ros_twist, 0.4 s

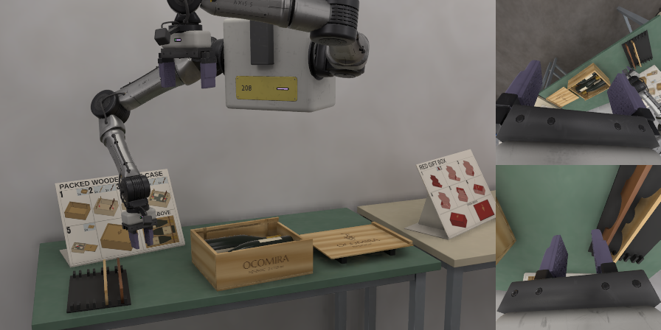R 305 -327 138, -2 6 -100, 93 -38 -4, 36. L 607 111 662, 0 0 -100, 0 -100 0, 94. Base. Camera 1602 873 748, -83 -52 -21, -52 85 -2

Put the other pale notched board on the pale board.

right_twist: {linear: {x: 0.155, y: -0.126, z: -0.078}, angular: {x: -0.10, y: -0.01, z: -0.63}}
right_gripper: {position: 0.036}
left_twist: {linear: {x: 0.000, y: 0.000, z: 0.000}, angular: {x: 0.00, y: 0.00, z: 0.00}}
left_gripper: {position: 0.094}
cmd_vel: {linear: {x: 0.000, y: 0.000}, angular: {z: 0.000}}
